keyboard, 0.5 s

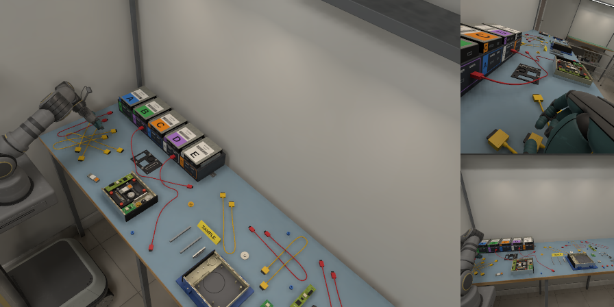R -469 1153 1236, 43 88 22, 52 -4 -85, 9, tips 15 24 90, 15 54 92, 6 36 63. Base. Camera 1203, 7 72 70, 99 -10 0

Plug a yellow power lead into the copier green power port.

> d18 f26 w7
